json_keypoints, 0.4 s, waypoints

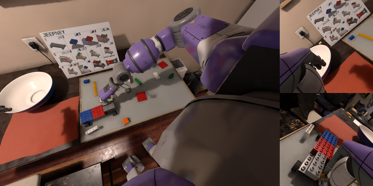R 405 -62 67, 0 1 -100, 30 96 1, 3, tips 16 34 124, 16 59 126, 6 45 62, -10 43 56. L 515 309 222, 0 0 -100, -87 50 0, 96, tips 15 12 123, 21 -106 124, 4 -106 125, -13 -107 122. Base. Head -41 61. Camera 122 -43 579, 37 -32 -87, -66 -75 0
{"right": {"points": [405.0, -63.1, 187.4, 401.9, -73.1, 67.3, 408.7, -51.1, 67.5], "thumb": [15.7, 33.9, 124.2], "index": [15.6, 58.8, 125.7], "middle": [6.5, 45.0, 62.2], "ring": [-10.4, 43.0, 56.1]}, "left": {"points": [515.2, 308.5, 341.6, 464.9, 337.8, 221.7, 565.3, 279.7, 221.5], "thumb": [15.1, 12.0, 123.1], "index": [21.1, -105.7, 124.2], "middle": [4.0, -106.2, 125.3], "ring": [-12.5, -106.9, 121.6]}, "base": [0.0, 0.0, 0.000], "head": [-0.716, 1.065]}

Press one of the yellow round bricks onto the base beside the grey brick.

{"right": {"points": [403.7, -62.5, 186.5, 401.0, -71.1, 66.4, 406.9, -52.0, 66.6], "thumb": [18.2, 51.5, 118.4], "index": [18.1, 41.9, 119.7], "middle": [6.4, 45.0, 62.1], "ring": [-10.6, 42.2, 55.7]}, "base": [0.1, 0.0, 0.000]}
